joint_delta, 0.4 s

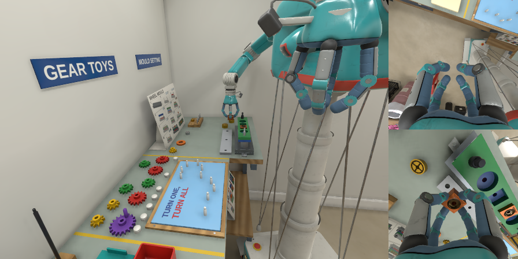R joints 7 73 -49 121 51 -67 -27, 249 -392 118, 0 0 -100, 22 98 0, 27, tips 0 -20 123, 22 0 123, 0 21 123, -19 0 122. L joints 32 100 -29 129 -80 84 -2, 314 413 398, 0 0 -100, 72 -70 0, 21, tips 0 18 123, 18 0 123, 0 -17 123, -17 0 123. Torso joints 652. Base. Camera 510 667 477, -3 -93 -37, -100 6 -7

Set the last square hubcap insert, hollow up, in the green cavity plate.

R491430470627398377653486t500527483i463500473m500463473r534500475 L500500500500500500500501t500500499i500500500m500500500r499500500 B500500500
